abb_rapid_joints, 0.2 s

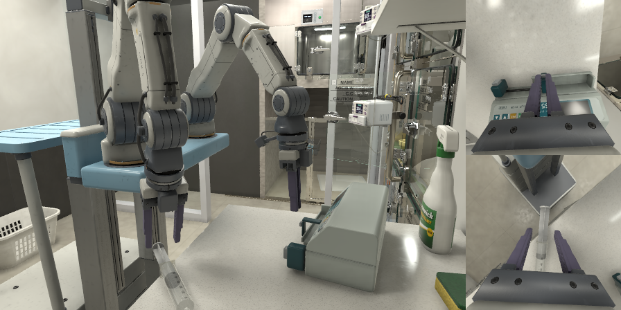R joints 40 24 144 1 29 6, 426 -304 69, -22 20 -96, 72 69 -2, 46. L joints -37 40 99 -3 38 30, 660 -92 86, 7 -1 -100, 16 99 0, 9. Torso joints 804. Camera 763 -817 375, -33 92 -22, 94 33 -2
T_ROB_R: MoveAbsJ [40.1,23.9,144.3,1.1,29.0,5.5], vmax, fine, tool0;
T_ROB_R: g_MoveTo 46.0;
T_ROB_L: MoveAbsJ [-37.1,39.6,99.1,-3.2,38.1,30.2], vmax, fine, tool0;
T_ROB_L: g_MoveTo 8.9;
Set_torso [803.5];

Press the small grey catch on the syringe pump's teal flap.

T_ROB_R: MoveAbsJ [41.3,31.3,142.7,3.3,25.4,1.9], vmax, fine, tool0;
T_ROB_L: MoveAbsJ [-36.9,42.3,98.1,-3.7,36.4,31.0], vmax, fine, tool0;
T_ROB_L: g_MoveTo 4.4;
